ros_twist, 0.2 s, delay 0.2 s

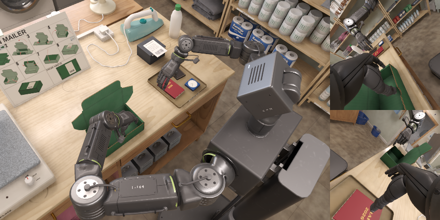R 498 -186 976, 0 0 -100, 1 100 0, 81, tips 13 -11 103, 18 87 105, 3 88 105, -10 86 103, -24 85 87. L 459 120 979, 0 -11 -99, 1 99 -11, 40, tips 12 -3 105, 13 -75 105, 5 -37 62, -8 -34 55, -18 -33 50. Base. Camera 49 502 1945, 31 -47 -83, -76 -65 9

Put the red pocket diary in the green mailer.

right_twist: {linear: {x: 0.046, y: -0.120, z: -0.081}, angular: {x: 0.00, y: 0.00, z: -0.07}}
right_gripper: {position: 0.081}
right_thumb: {thumb_x: 0.000, thumb_y: 0.000, thumb_z: 0.000}
right_index: {index_x: 0.000, index_y: 0.000, index_z: 0.000}
right_middle: {middle_x: 0.000, middle_y: 0.000, middle_z: 0.000}
right_ring: {ring_x: 0.000, ring_y: 0.000, ring_z: 0.000}
right_little: {little_x: 0.000, little_y: 0.000, little_z: 0.000}
left_twist: {linear: {x: 0.078, y: 0.197, z: 0.000}, angular: {x: -0.15, y: -0.13, z: 0.29}}
left_gripper: {position: 0.040}
left_thumb: {thumb_x: 0.000, thumb_y: 0.000, thumb_z: 0.000}
left_index: {index_x: 0.000, index_y: 0.000, index_z: 0.000}
left_middle: {middle_x: 0.000, middle_y: 0.000, middle_z: 0.000}
left_ring: {ring_x: 0.000, ring_y: 0.000, ring_z: 0.000}
left_little: {little_x: 0.000, little_y: 0.000, little_z: 0.000}
cmd_vel: {linear: {x: 0.000, y: 0.000}, angular: {z: 0.00}}
